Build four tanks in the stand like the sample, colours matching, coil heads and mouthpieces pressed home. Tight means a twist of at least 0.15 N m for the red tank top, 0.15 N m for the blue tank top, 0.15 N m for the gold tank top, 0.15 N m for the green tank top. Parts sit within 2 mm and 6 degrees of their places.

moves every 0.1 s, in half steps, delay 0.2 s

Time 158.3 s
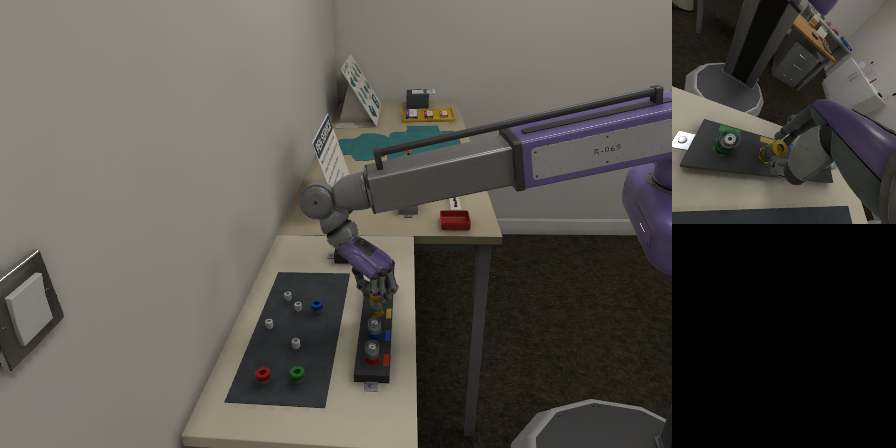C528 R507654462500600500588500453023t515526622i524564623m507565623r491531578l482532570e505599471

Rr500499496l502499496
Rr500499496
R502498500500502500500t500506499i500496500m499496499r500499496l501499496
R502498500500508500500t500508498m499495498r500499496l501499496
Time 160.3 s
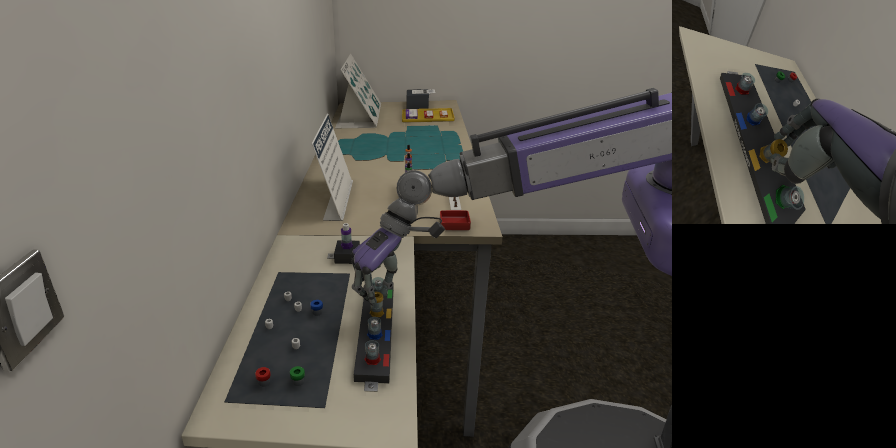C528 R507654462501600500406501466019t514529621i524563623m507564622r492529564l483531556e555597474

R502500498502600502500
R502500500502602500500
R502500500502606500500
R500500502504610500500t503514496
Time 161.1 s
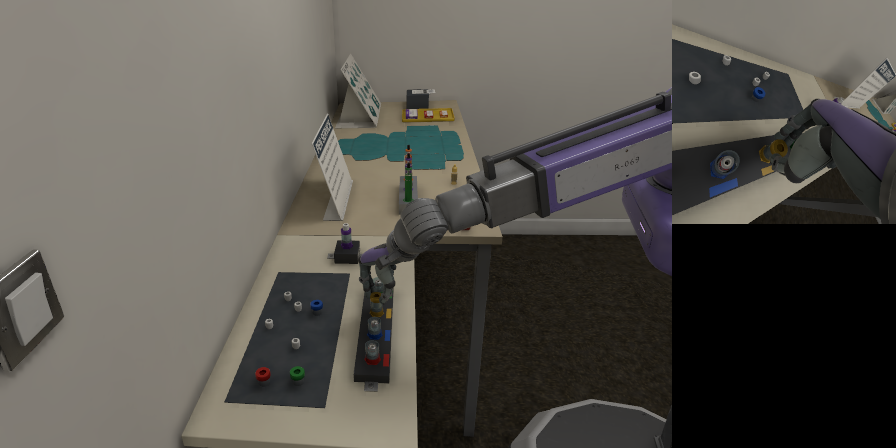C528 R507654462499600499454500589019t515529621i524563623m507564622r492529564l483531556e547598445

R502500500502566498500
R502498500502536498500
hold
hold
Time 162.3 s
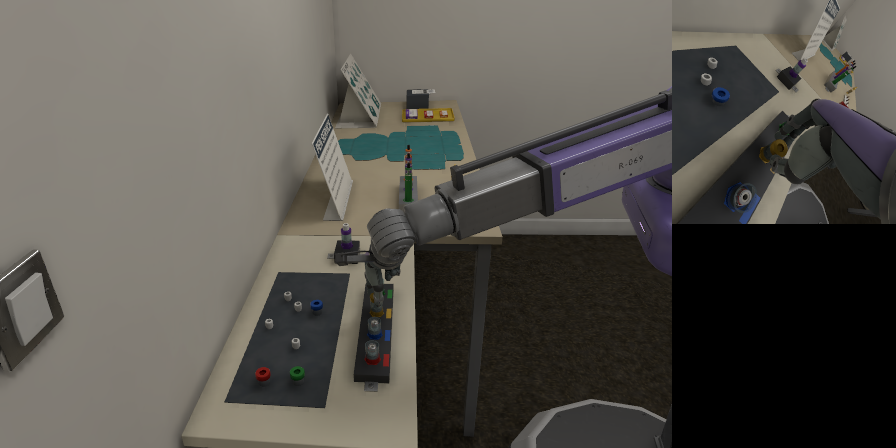C528 R507654462500600500489500599022t514528622i525565623m507566623r492529564l483531557e536598440

R502498502500458502500
Ri500503500m500503500r500500503l500500502
Ri500502500r499501506l500500508
Rt501500500i499502500l500500507
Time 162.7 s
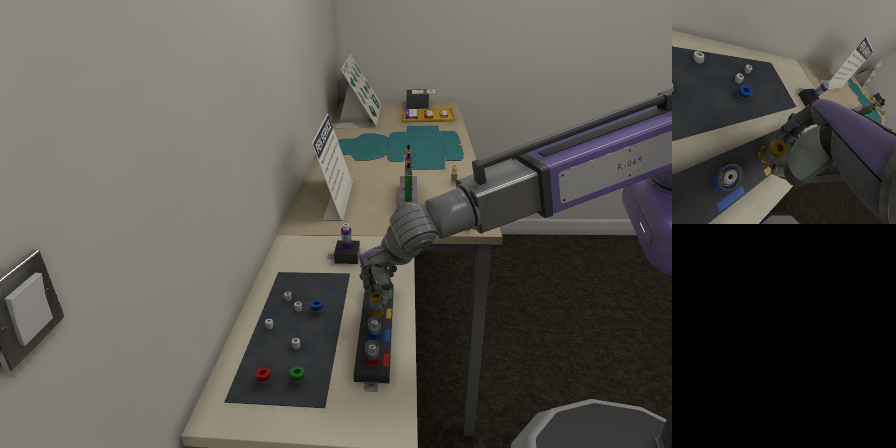C528 R507654462500600500456500590030t514524622i525569623m507570623r493528565l483530557e547598444

Rm500501500r499502509l500501509
Rt501504500i499496500m500497500r499502508l500502509
Rt500505500i500495500m500495500
Ri500495500
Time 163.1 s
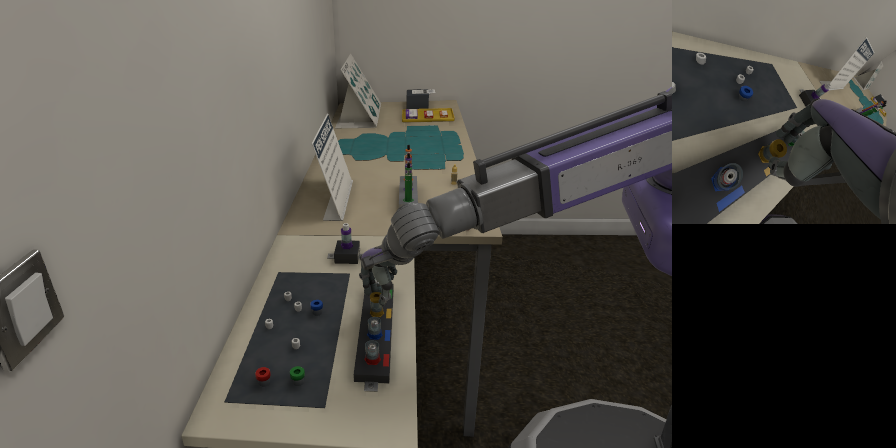C528 R507654462500600500456500590031t515524622i524571623m507571623r492530574l482531565e547598444

Rt500504500i500494499m500495500
Rt500499500i500494499m500495500
Rt501500500i500499500m499500500
Rt501509498i499497500m499498499r500499498l500500499
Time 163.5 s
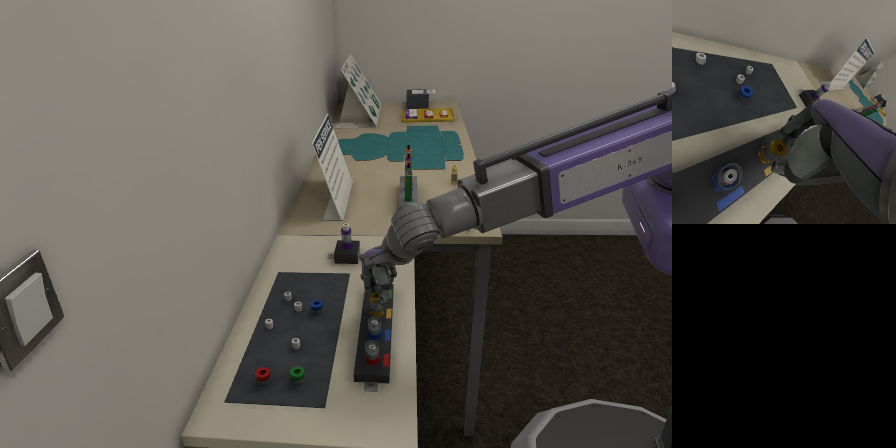C528 R507654462500600500456500590022t515528622i524565623m507565623r491532579l482532570e547598444

Rt502518495i499495499m499495498r501499496l501499497
Rt502521493i498490498m500491496l502499496
Rt501518493r500499496l502500496
R502500502500502500500t501518494i498487497m500489496r500499496l502500496
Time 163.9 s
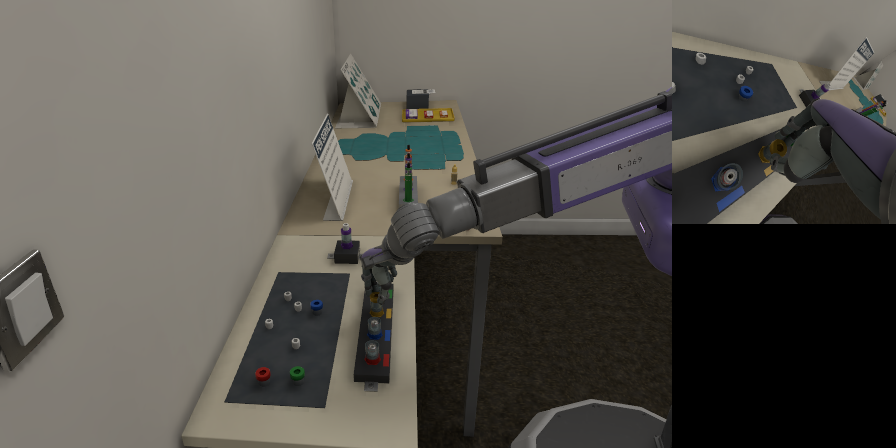C528 R507653462500600500456500590019t515530622i524565623m506565623r492531576l483531567e547598444

R502502502500506500500r500499496l501499496
R502504500500514500500t501519493r500499496l501499496
R502502500500522500500m500491497r500499496l500499496
R502502502500528500500r500499496
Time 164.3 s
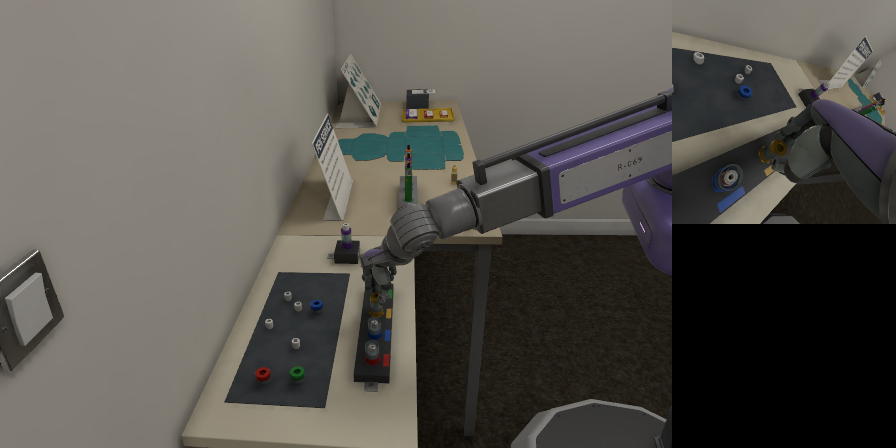C528 R507654462499600500460500592019t515530622i524564623m506564623r492530572l484530562e546598443

R502502502500532498500t503519493r500499496l500500498
R502502502500534498500m499490496r500499496
R502502502500534500500
R504502502500534500500i498489497r500500496l500501499
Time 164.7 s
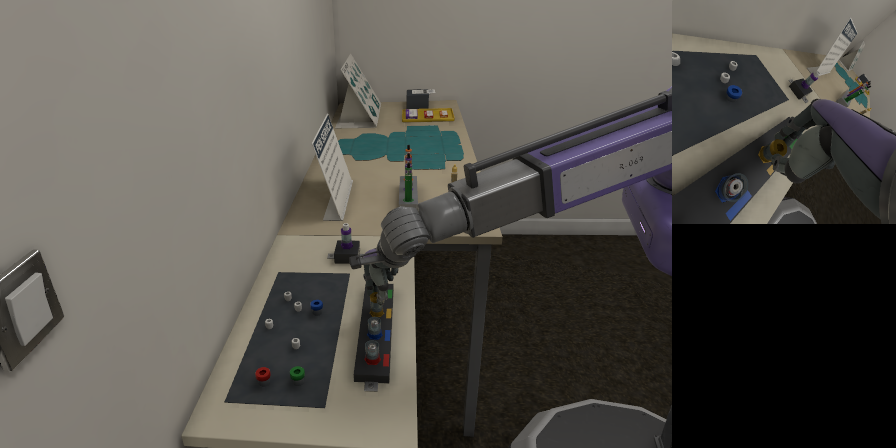C528 R507654462500600501476499597019t513530622i524564623m507564623r492528568l484530559e542598441

R504502500498534500500
R504502500498532500500
R504502502500532500500
R504502502500534498500t506519494r500501497
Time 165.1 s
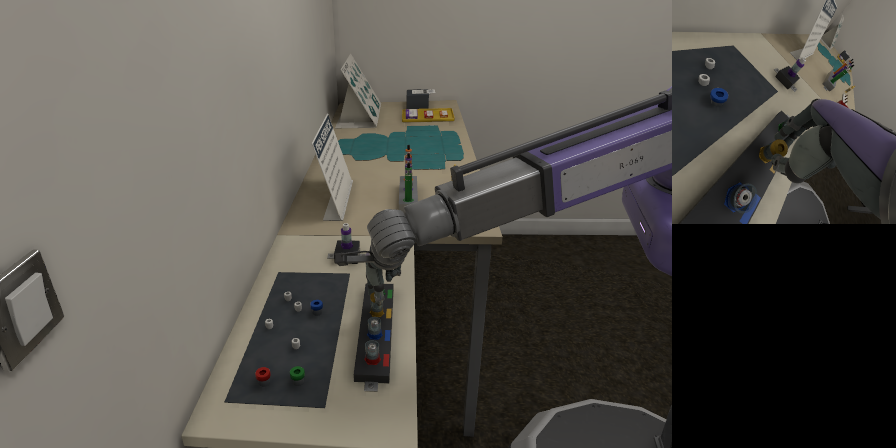C528 R507654462499600500501500600018t512530621i524563623m506564623r492528565l483531557e535598439

R504502500500534498500
R504502500500528500500
R504502500498520500500
R502502502498516500500
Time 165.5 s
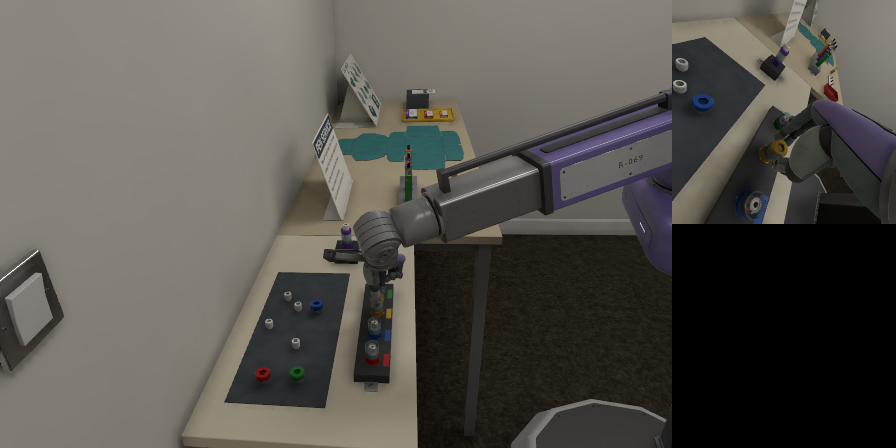C528 R507654462500600501520499598018t512530621i524563623m506564623r492529564l483531557e530599439

R502502502500514500500t507519493l501500500
R502502500500512500500
R504502500500512498500
R504502500498512498500
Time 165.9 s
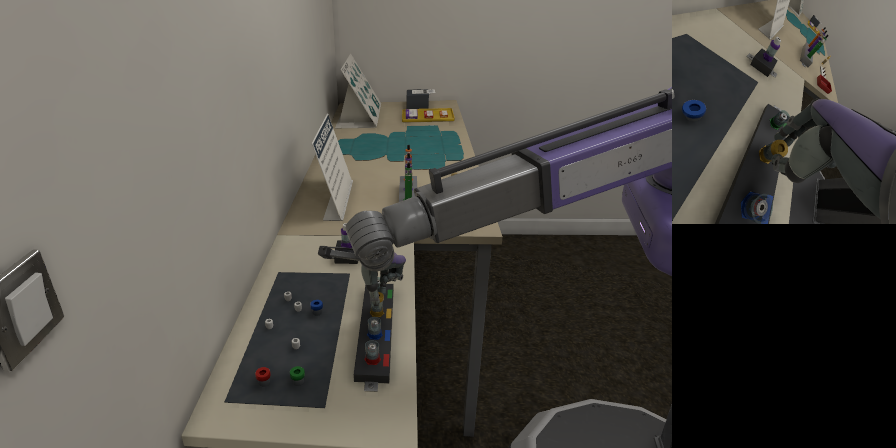C528 R507654462499600501530499595018t513530621i524562623m506564623r492529564l483531556e527599439

R504502500498512500500
R504502500500512500500
R502502500500512500500t508519493m500489496l500500501
R502502500500512500500
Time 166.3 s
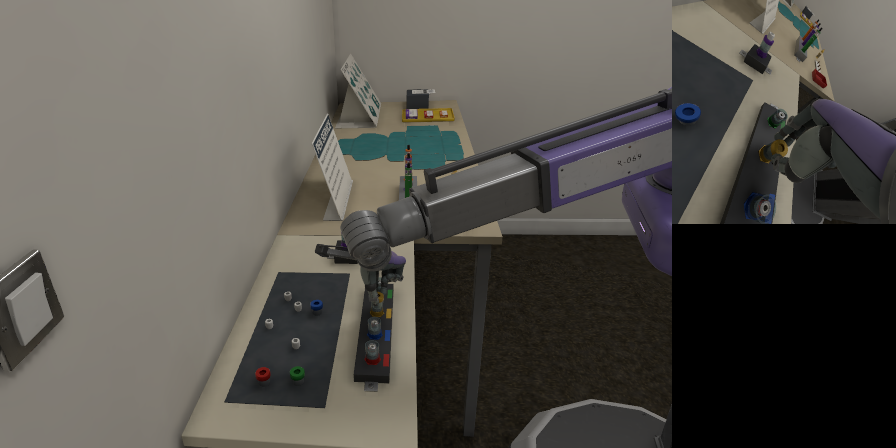C528 R507654462500600500536500593018t513530621i524562623m506564623r492529564l483531556e525599439

R504502500498512500500
R504502500498512500500
R502502500498512500500
R502498502500498500500
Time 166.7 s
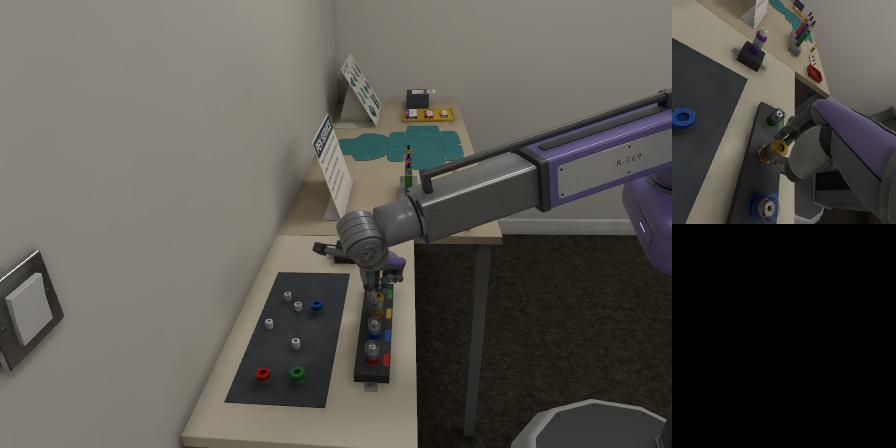C528 R507654462500600500543500590018t514530622i524563623m507564623r492529564l483531556e523599440

hold
hold
hold
hold
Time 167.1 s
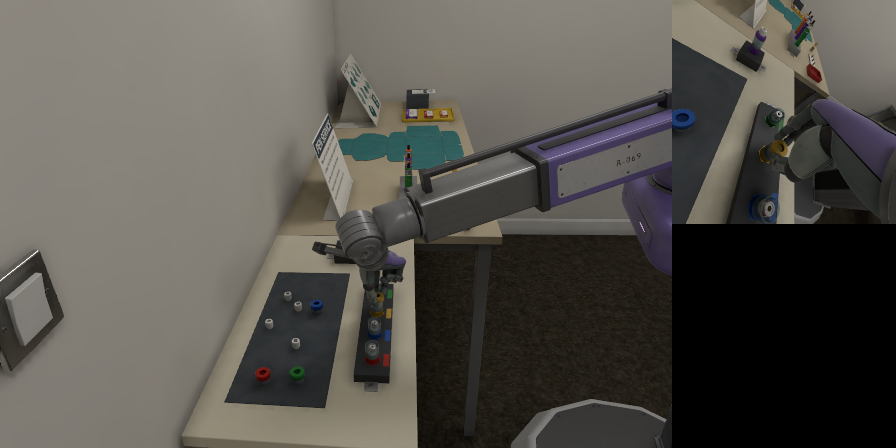C528 R507654462500600500543500590018t514530622i524562623m507564623r492529564l483531556e523599440

R502500500500490500500t506515495i498492498m499492496
R502500500498478500500t502505499i499497500m500497499r500500499
R502500500498476500500t500499500i500501500m500501500r500500501
R500500500500482500500r499500500
Rt499499500m500501500r500500499
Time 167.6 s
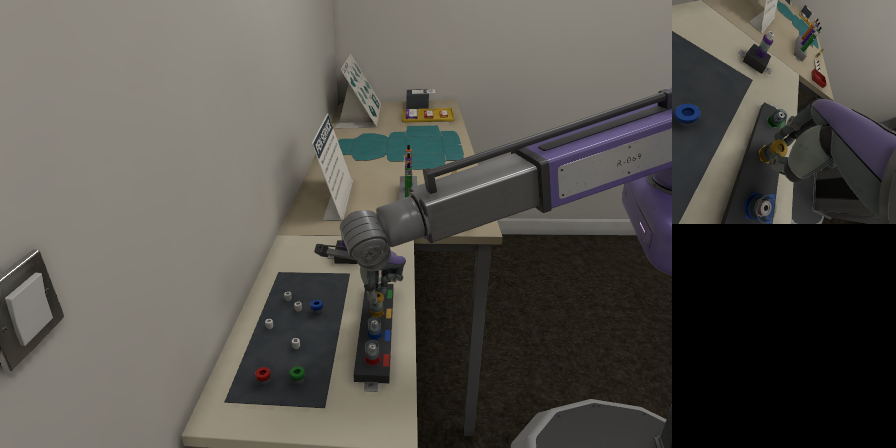C528 R507654462500600500532500595020t515529622i524564623m507565623r492529564l483531556e526598440

R500498500i500501500m500501500r500500499
Rt500497500i500504500m500503500
R502496502t500493499i500508499m500508499r500500503l500500503
R502488502t500492500i499511499m500510500r499501506l500500505
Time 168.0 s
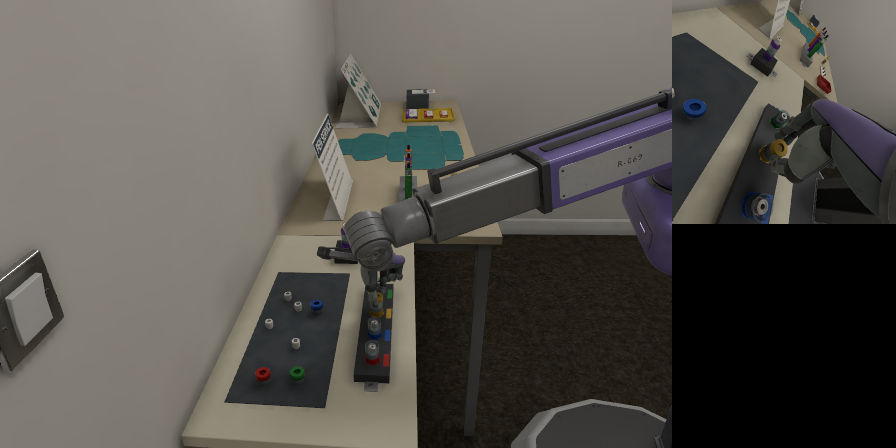C528 R507654462500600500529500596024t515527622i524566623m507567623r492529564l483531557e526599439

R502480502t500495500i500507499m500507500l500501510
R502472500i500503500m500502500l500501506
R502468502r500500506
R502476502r500500505l500501502
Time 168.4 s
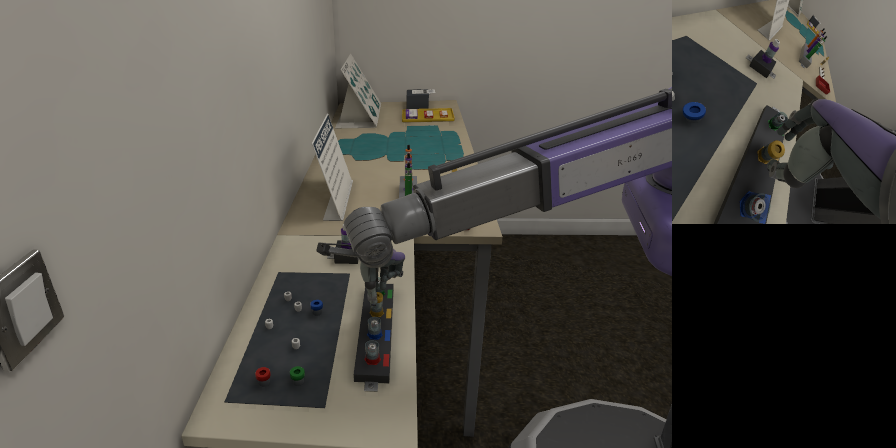C528 R507651462500600500529500596040t514520622i524575623m507576623r492530571l482531564e526596439

Rl500501502
Rr500502503l500501505
hold
Rl500500504
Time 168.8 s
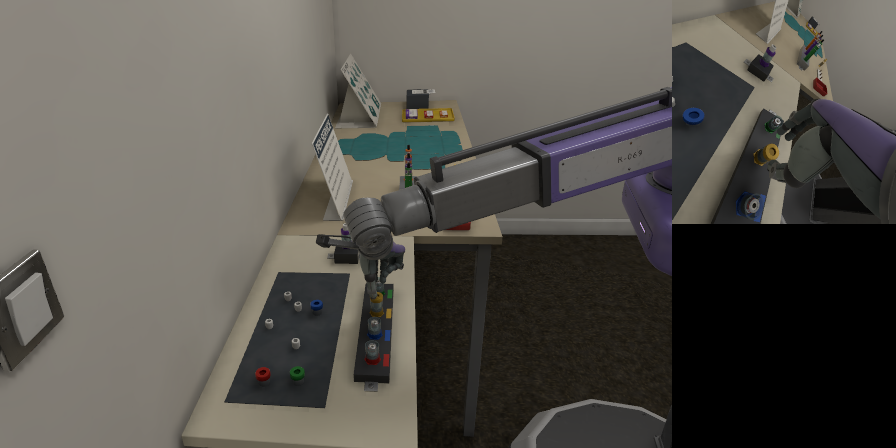C528 R507648462500600500529500596040t514520622i524575623m507575623r492530576l482532567e527594439

hold
hold
R498498502498490500500i500501500m499501500
R492498503498476500500
R479498506500454500500
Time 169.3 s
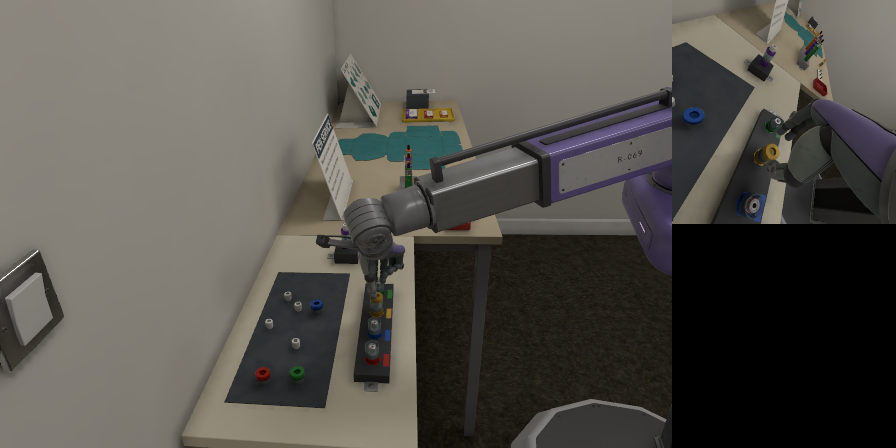C528 R507648462500600500529500596040t514520622i524575623m507575623r492532578l482532570e527594439

R469498509500434502500
R458498511500412502500
R452498515500394502500
R448498516500384502500
